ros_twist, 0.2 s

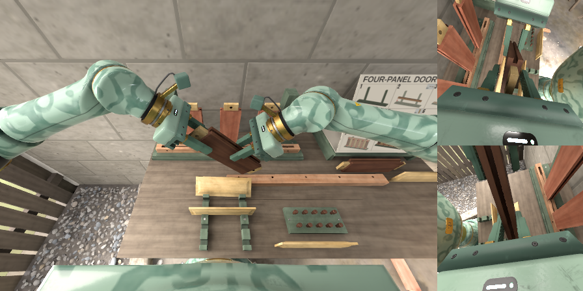R 391 -46 260, 0 70 -71, 100 0 0, 24. L 391 30 309, 0 -71 -71, -100 0 -1, 45. Base. Head 0 51. Camera 145 0 600, 62 0 -78, 0 -100 0

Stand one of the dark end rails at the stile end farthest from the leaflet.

right_twist: {linear: {x: 0.000, y: 0.000, z: 0.000}, angular: {x: 0.00, y: 0.00, z: 0.00}}
right_gripper: {position: 0.000}
left_twist: {linear: {x: 0.003, y: -0.001, z: 0.001}, angular: {x: 0.00, y: 0.00, z: 0.00}}
left_gripper: {position: 0.005}
cmd_vel: {linear: {x: 0.000, y: 0.000}, angular: {z: 0.00}}
head: {pan: 0.00, tilt: 0.00}
